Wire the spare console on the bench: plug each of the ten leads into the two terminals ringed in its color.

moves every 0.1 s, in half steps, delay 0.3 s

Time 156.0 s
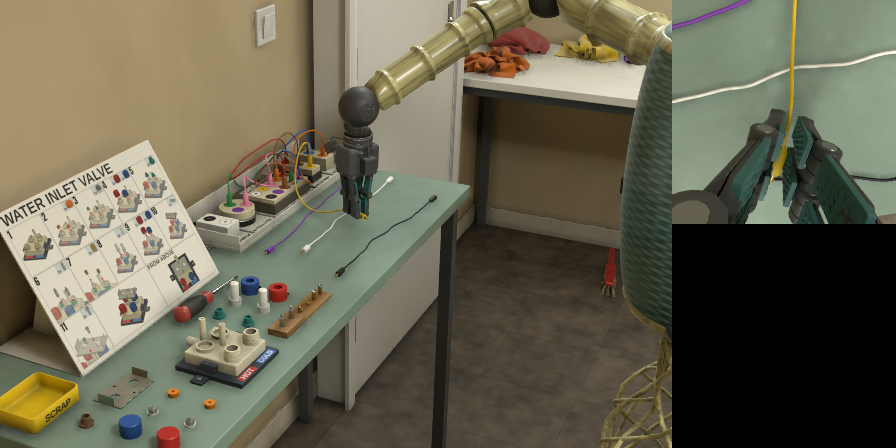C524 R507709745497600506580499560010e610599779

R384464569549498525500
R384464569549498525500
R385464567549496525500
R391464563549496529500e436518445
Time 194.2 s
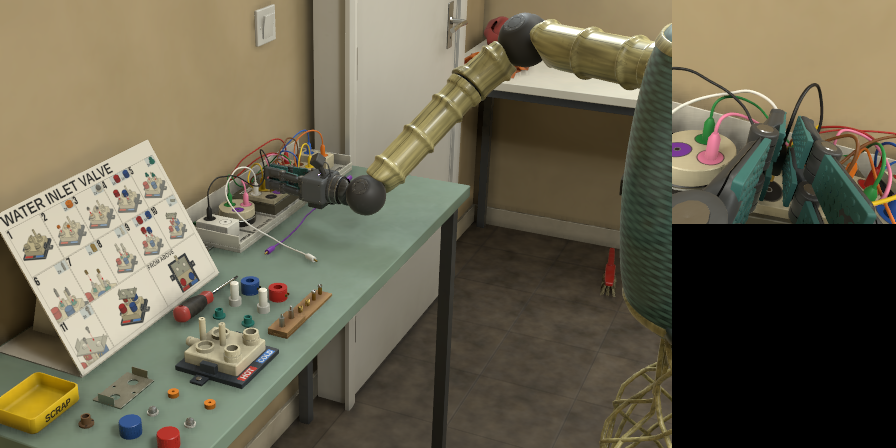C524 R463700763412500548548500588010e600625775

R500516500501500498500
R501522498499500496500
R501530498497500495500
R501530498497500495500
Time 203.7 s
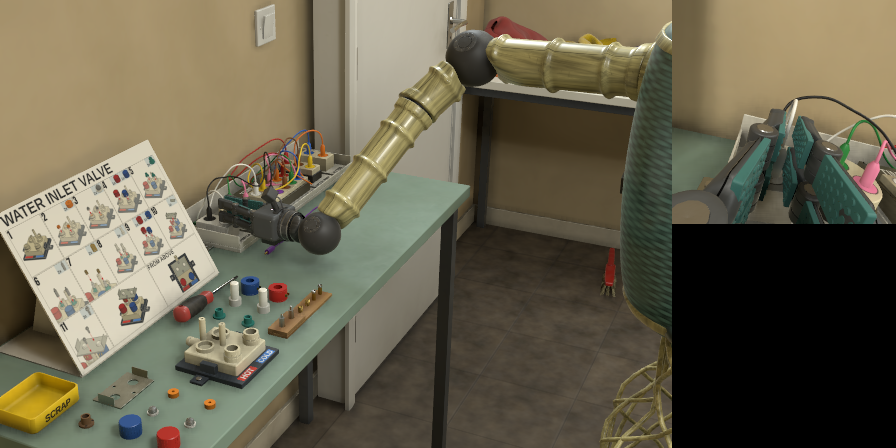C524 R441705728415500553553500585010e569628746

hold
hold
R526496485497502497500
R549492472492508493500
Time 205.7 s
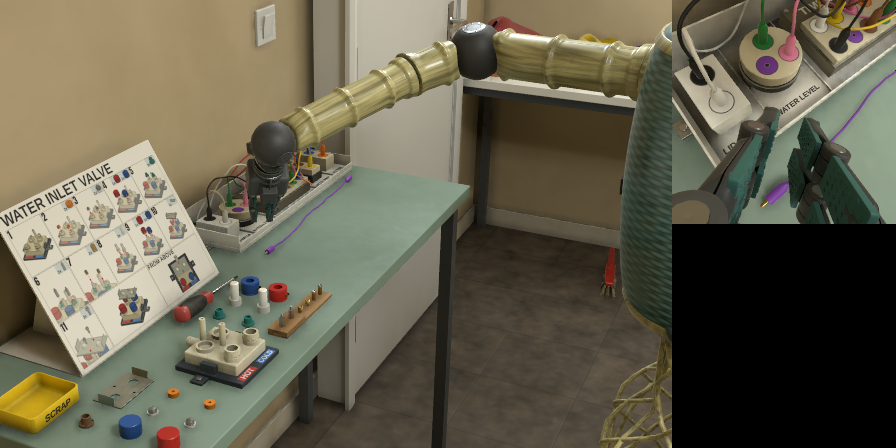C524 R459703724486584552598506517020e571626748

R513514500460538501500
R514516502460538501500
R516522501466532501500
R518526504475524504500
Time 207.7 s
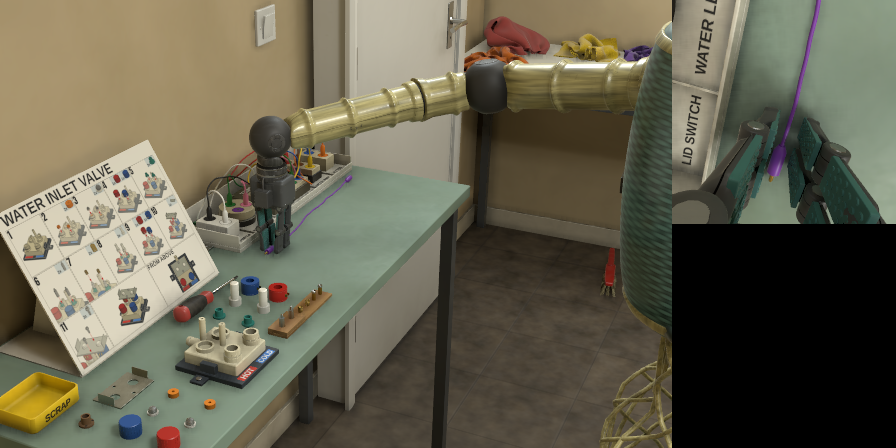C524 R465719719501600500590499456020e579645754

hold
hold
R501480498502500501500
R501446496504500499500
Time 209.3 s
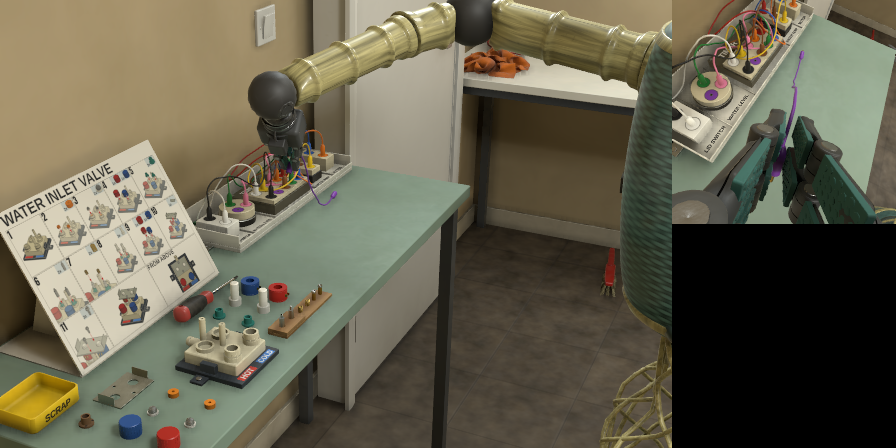C524 R476667708510574567598506479010e566605741

R480500529540456499500
R470536547533450502500
R459566560526448504500
R450586568520444504500
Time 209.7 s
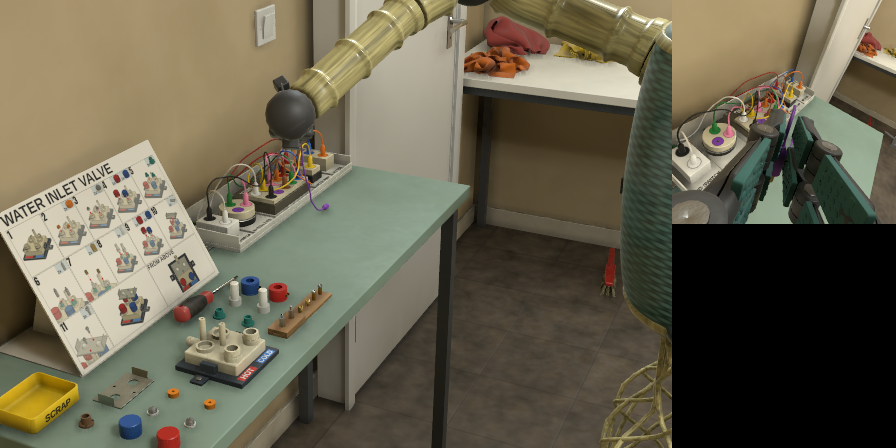C524 R477653707496542591600504502010e563583728

R447598571517442506500
R447602571515442507500
R450600570515442507500
R451596566513444504500e513546538
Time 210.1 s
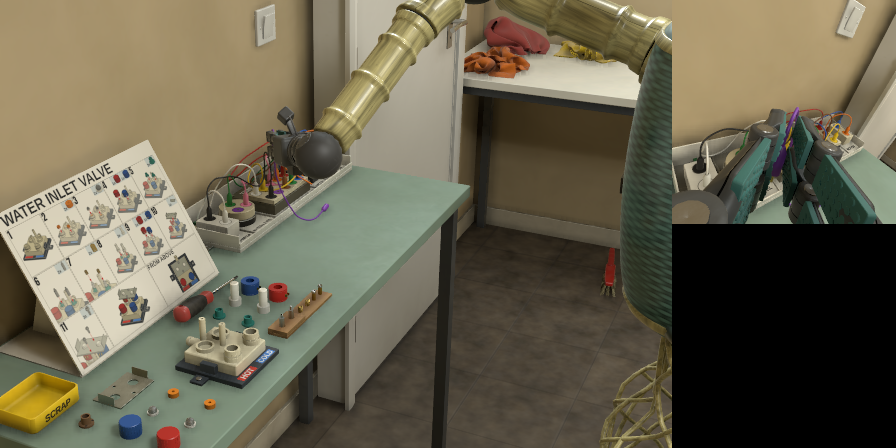C524 R467668721457520588590502544010e566583731

R453586558513452506500
R455572548510462508500
R458556539506476508500
R463538530503486509500
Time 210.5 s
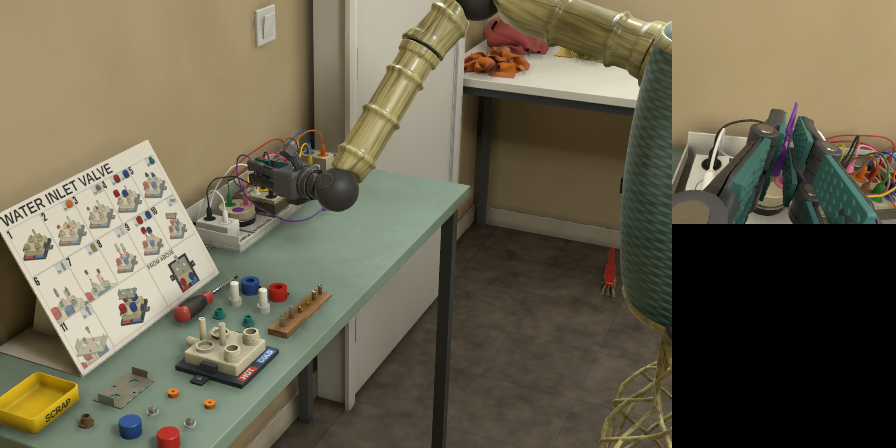C524 R456688736425509565566499575010e568592739

R475522517499494508500
R489508507499498504500
R497500501
hold
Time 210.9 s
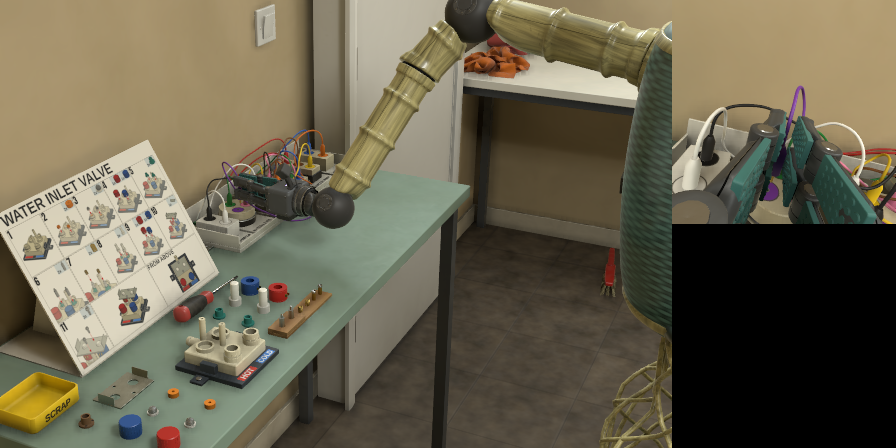C524 R447699743415501553553499585010e567604742

hold
hold
R501506498499500502500
R501514498
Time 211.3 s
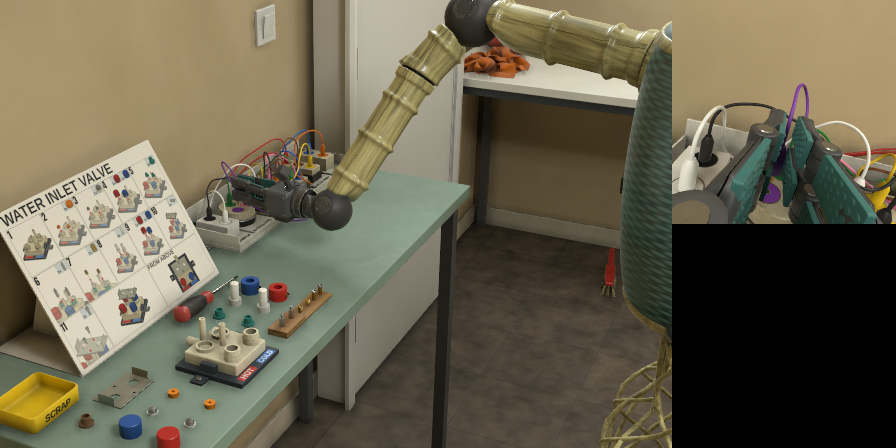C524 R447699744415500553553500585010e567606742

R501518498
R500516500
R501514498
R501516496499500497500
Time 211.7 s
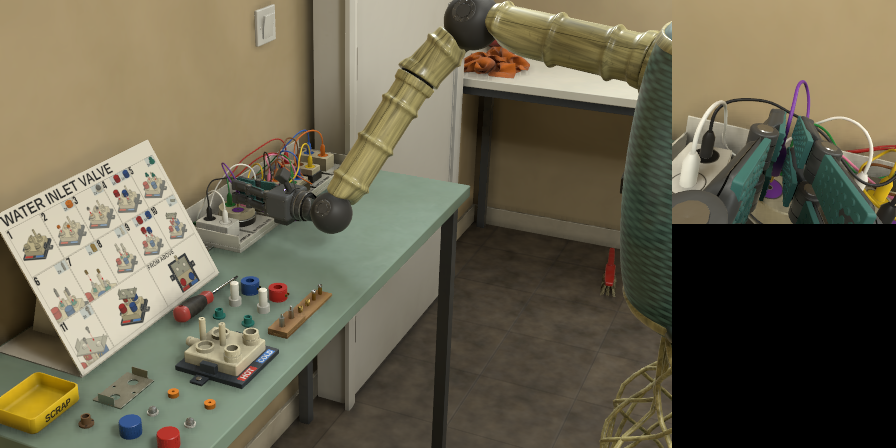C524 R447701744415500553553500585010e567608742

R501526496e494508492
R503530497497500495500
R503526497
R503520497
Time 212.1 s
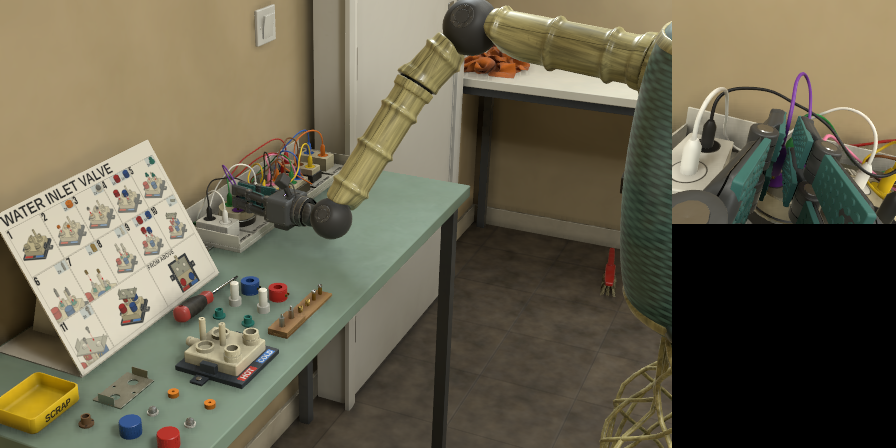C524 R447704744415500553553500585010e566611742

R501510498497500497500
R501502498498500499500
R501498498500500500500
hold
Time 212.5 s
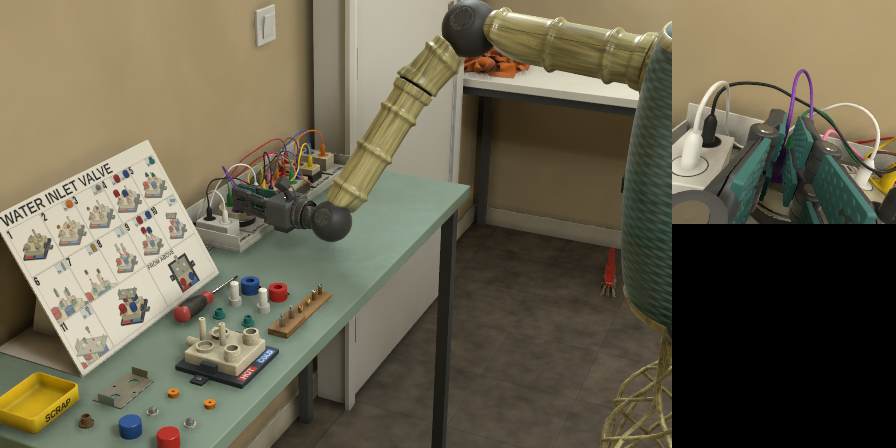C524 R447705744415499553553500585010e565612741

hold
hold
R501498498500500500510
hold
hold
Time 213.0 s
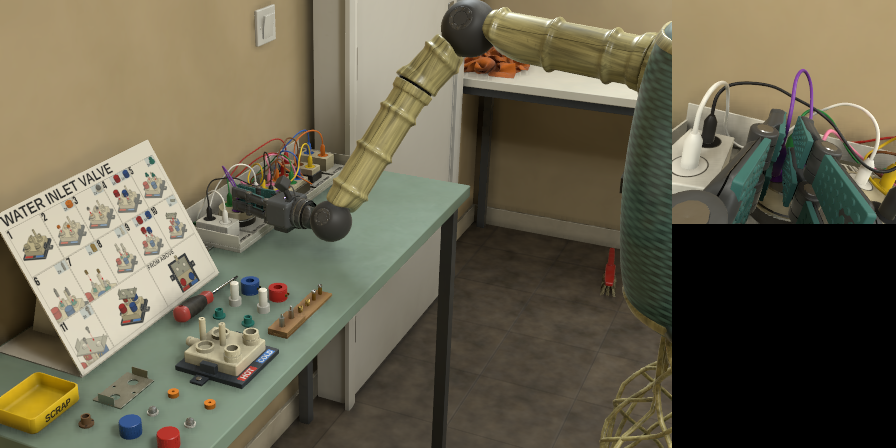C524 R447705744415500553553500585010e566611741

hold
hold
hold
R528494484501498496500
R554490471502498486500
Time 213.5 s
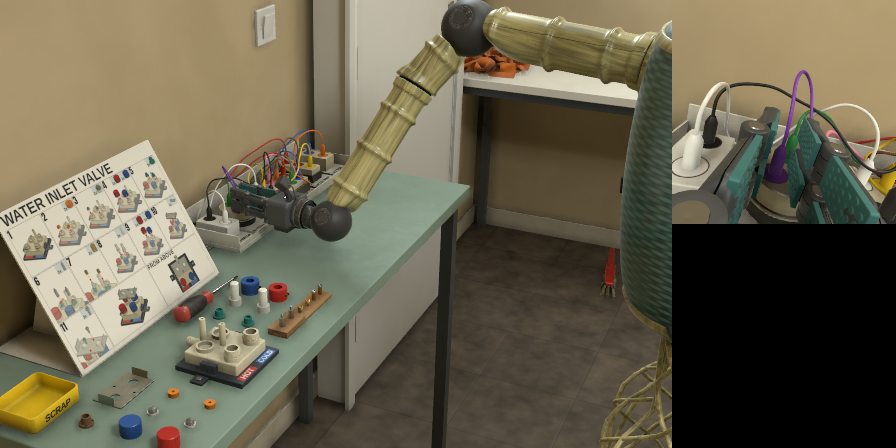C524 R447705744415500553553500585020e566611741

R556488483506496468500
R546490502509492453500e523402506
R535492516511488442500e521390492
R529494520512488439500
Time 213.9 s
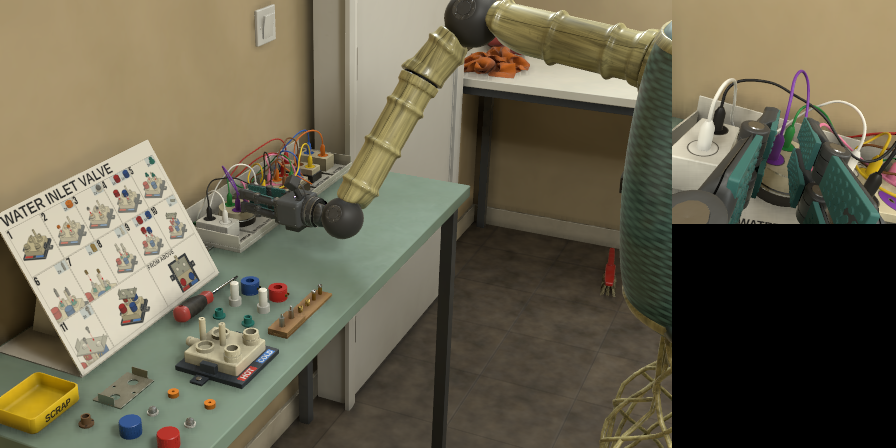C524 R454704740415505552552495585020e567607743

R527494521512490439500
R527492521511490441500
R527494520509486440500
R529496522509484440500e482410401
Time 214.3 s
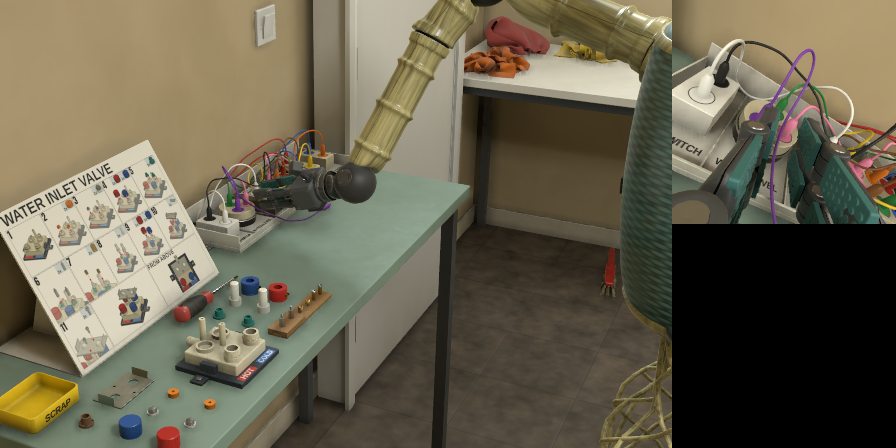C524 R461703743419535547537469587020e571586742

R529498522507480441500e469422376
R527498520506478445500e462440361
R525498519504478451500e457462357
R523500518501478458500e451486349
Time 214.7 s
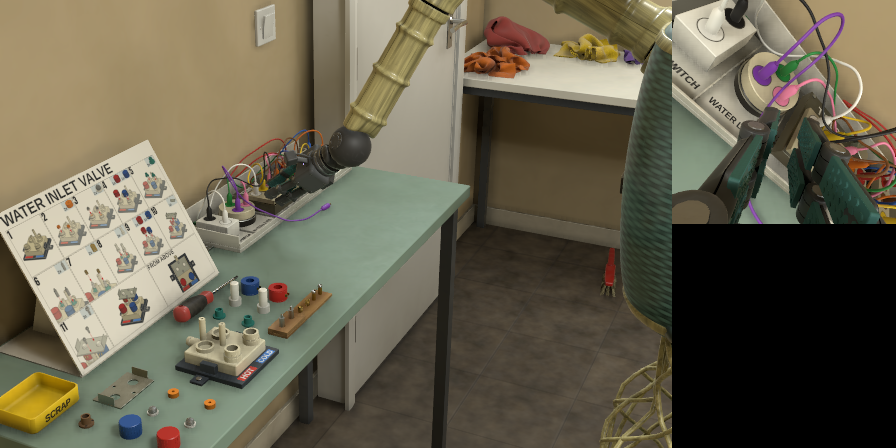C524 R467702748435563543510451587020e571567728

R522498518498476461500
R525502519495470458500
R529504522492464455500
R532510523489460456500
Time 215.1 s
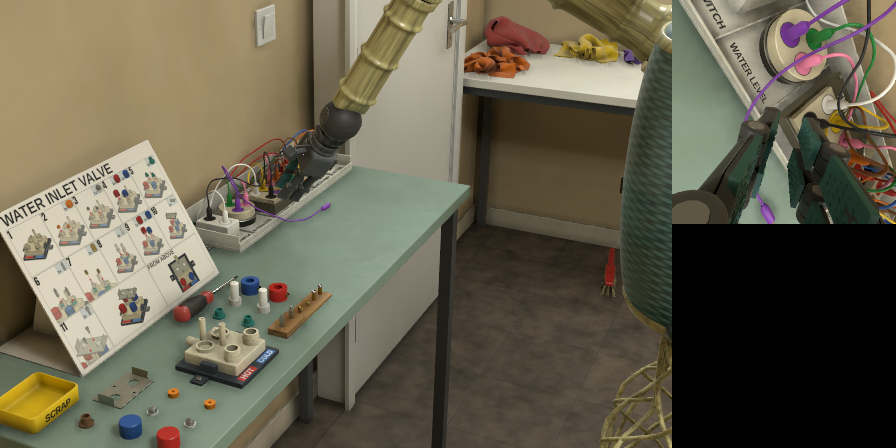C524 R472703752451580535482451585020e563558702

R532512525486458460500
R534514526484456459500
R532516525483458461500
R531526521485464468500
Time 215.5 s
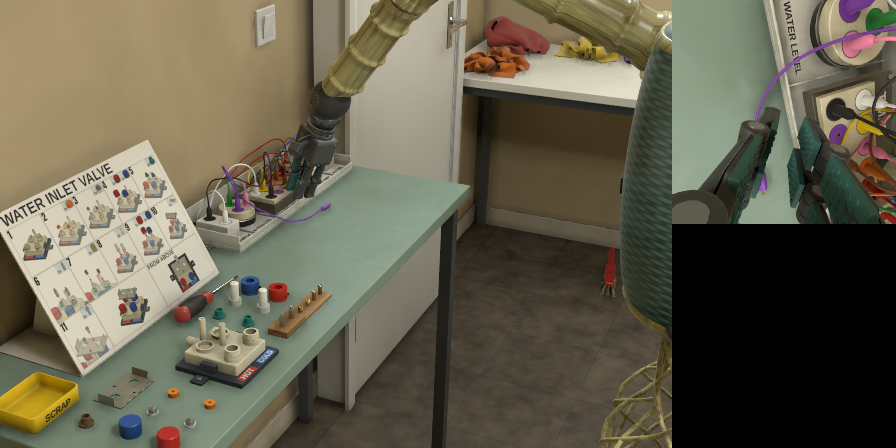C524 R479704757474595517443470577020e556564687

R525528519489474477500
R515518511494486487500
hold
hold
